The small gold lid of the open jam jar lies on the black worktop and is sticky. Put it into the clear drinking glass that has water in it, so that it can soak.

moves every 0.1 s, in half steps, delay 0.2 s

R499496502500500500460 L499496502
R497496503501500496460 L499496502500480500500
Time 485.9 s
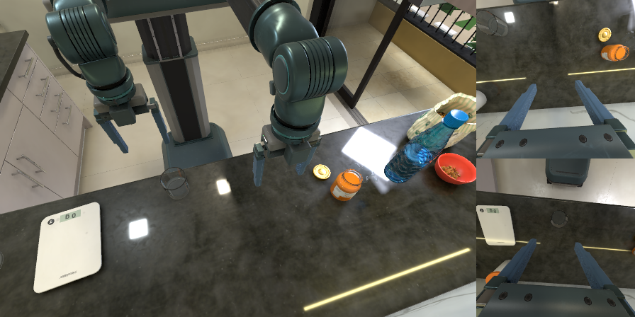C556 R450603331499600500596500528080e439540354 L522603310500600500596500529080e514540334

R495496505501502490460 L499496502500450500500
R491496504502502486500 L498496501500424500500
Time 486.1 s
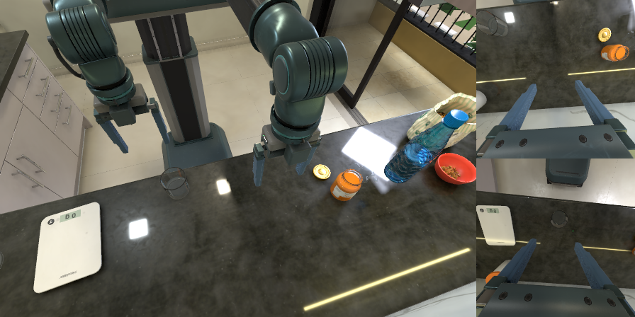C556 R450603331501600501596499528080e438540354 L522603310500600500594500535080e514540334

R486494505503502482467 L498496501500406500500
R486492507504504478500 L499496502500400500500
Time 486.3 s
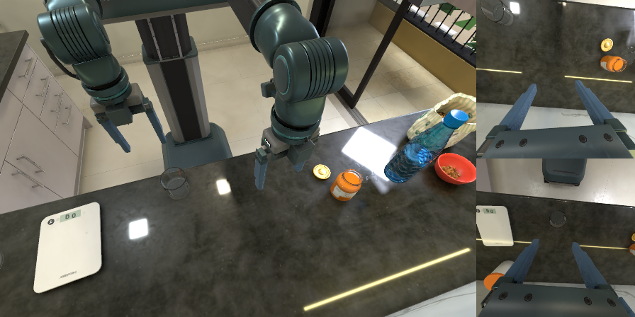C556 R449602332504600501596495527061e436540354 L522603310500600500585500552080e514540334

R486490507504504478500 L499496502500396500500
R486488505504502478500 L499496502500396500500
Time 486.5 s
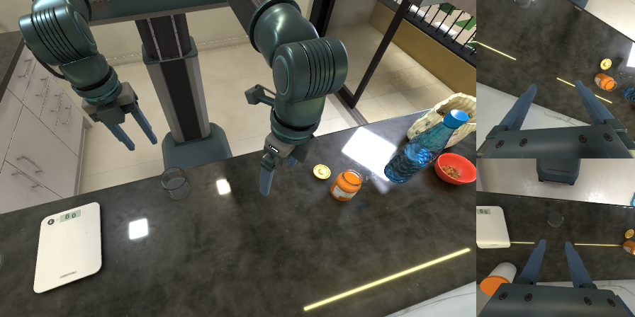C556 R447602332514599503596486526036e429540354 L522603310500600500552500585080e514540334

R486486505506502479500 L499496502500396500500
R486484507506504479500 L499496502500396500500
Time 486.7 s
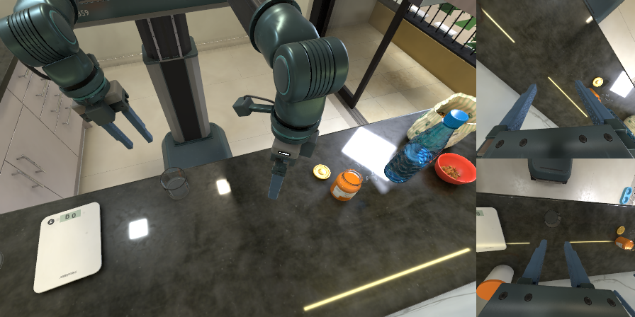C556 R446601332520598503595480525036e426540354 L522603310500600500524500597080e514540334

R486482507504504478500 L499496504500396500500
R486480507504504478500 L502496515498418501500
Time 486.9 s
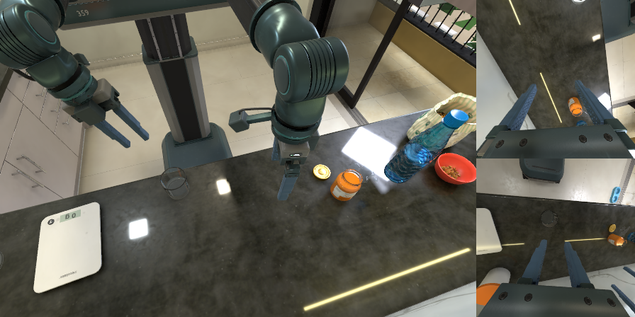C556 R444599333530595506592469523036e418540354 L522603310500600500475500597080e514540334

R486478505504502478500 L508496533493454502500
R486476505504502478500 L517494552488472505500
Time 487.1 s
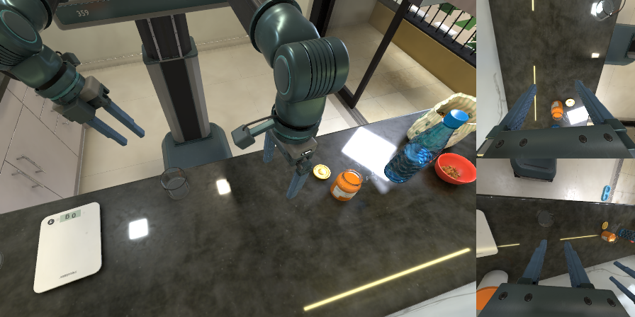C556 R443598333538592506590461521036e412540354 L523603311499600499444500583080e515540336

R486474507504504478500 L526494567483472508500
R488472507504504478500 L533492573483470508500
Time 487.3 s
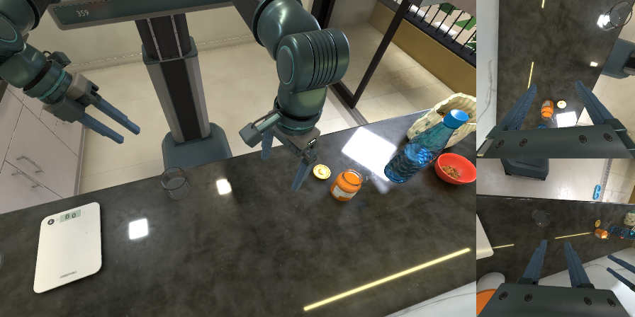C556 R442596333544590507587456520036e410540354 L524603314499600497438502578080e516540339

R486470507504502478500 L537490572483470508500
R486470505506502479500 L543490565483470508500
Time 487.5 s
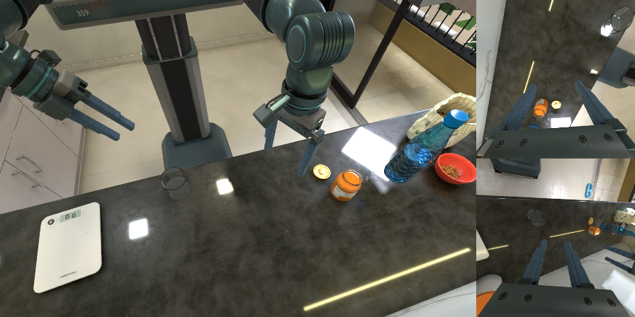C556 R440593334553584508583446518036e402540354 L528602324496599488427505568080e521540355

R486468505506504479500 L547488564483470508500
R486466505504504478500 L551488559483470508500
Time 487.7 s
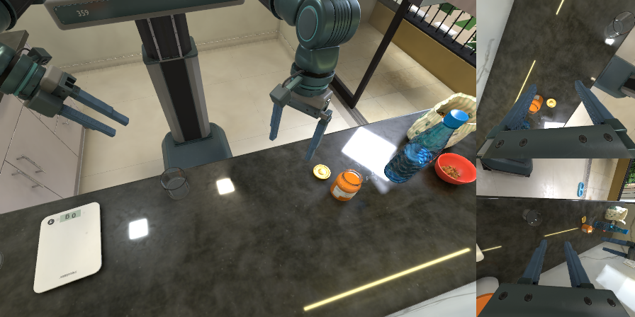C556 R438590335560579509578439516036e398540354 L533601331494598481419507559080e525540366

R484464506504502478500 L556486556483470508500
R484464506504502478500 L560484553483470508500
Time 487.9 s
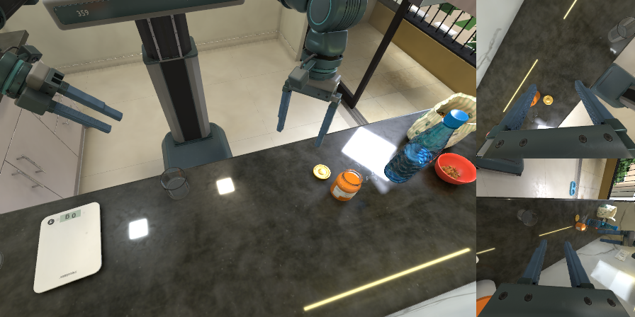C556 R437586335567574509573433514036e393540355 L539600338494596474413507548080e530540376

R486462505504504478500 L564484548483470508500
R486460507506504479500 L569482543483470508500
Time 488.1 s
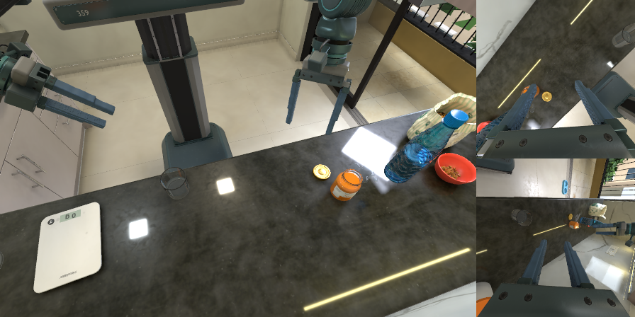C556 R435583335571570510569428512036e391540355 L544599342494595469409507540080e533540381

R484460506506502479500 L573482538483470508500
R484458504504502478500 L574480534483470508500
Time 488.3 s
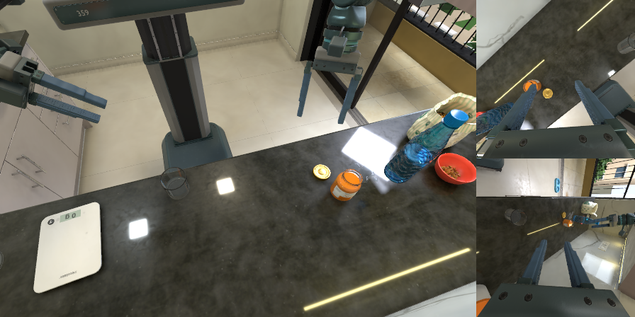C556 R434579336577563510563423510036e386540355 L551598347494592462404506529080e538540390

R484456504504504478500 L577480531483468508500
R486462507503504482500 L566482524486474507500
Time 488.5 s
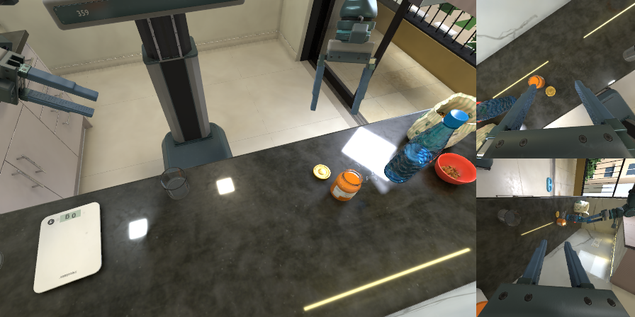C556 R432574336583555510554416508036e381540355 L562595352497589454401504514080e547540400

R488470505502502486500 L550486515488482505500
R493482502502500492500 L529490510493488502500
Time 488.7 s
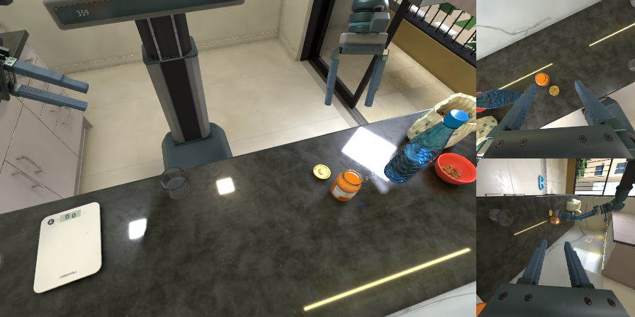C556 R430570336587549509548413506036e377540356 L570594354499586449400501503080e552540404

R498492501
hold
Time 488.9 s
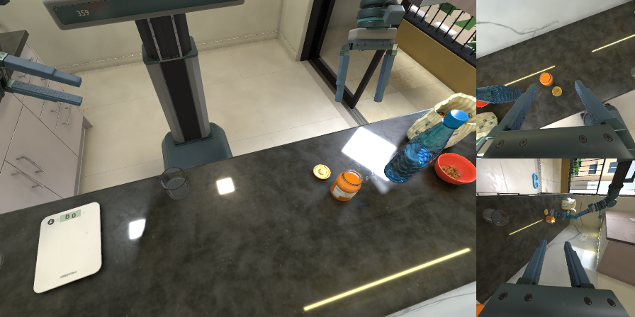C556 R430568336589545509545411505036e376540356 L573593355501584446400500498080e554540406

hold
hold
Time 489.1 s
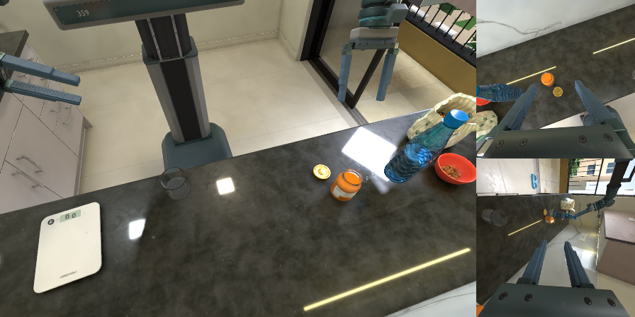C556 R430568336589545510545411505036e376540356 L573593355501584446400500498080e554540406

hold
hold
